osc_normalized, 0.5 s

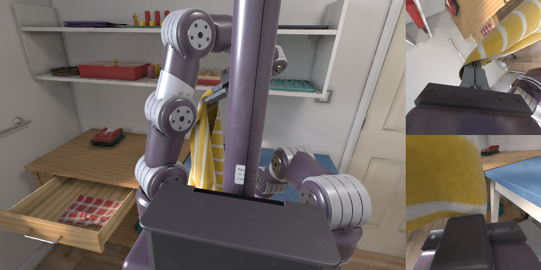R 426 144 805, 28 96 -7, 96 -28 1, 6. L 348 132 1339, 16 81 -57, -66 -34 -67, 7. Base. Camera -353 -7 1537, 88 20 -42, 23 -97 1

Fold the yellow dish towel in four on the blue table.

[0.048, -0.194, 0.129, -0.080, 0.040, -0.174, 1.00, 0.338, 0.028, -0.163, 0.140, -0.091, -0.466, 0.85, 0.000, 0.000, 0.000]
